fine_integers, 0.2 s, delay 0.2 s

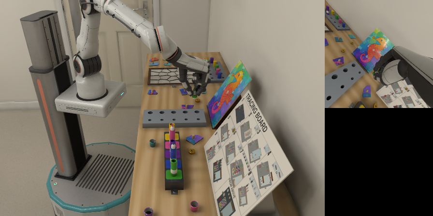R 650 -175 205, 9 6 -99, 80 59 10, 5, tips 22 53 176, 34 78 178, 9 80 178, -15 61 80, -31 60 73. Base. Camera 833 -1225 766, -25 82 -52, 96 28 -2
64962,-17476,20531,13933,27542,1383,506,2198,5277,17650,3406,7800,17805,879,8027,17824,-1469,6080,7977,-3130,5966,7269,0,0,0

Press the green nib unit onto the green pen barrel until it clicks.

64776,-28662,20566,16838,25584,1216,0,2321,6213,17366,3289,7349,17651,858,7242,17435,-1503,6130,7945,-3042,5919,7313,3,-2,0
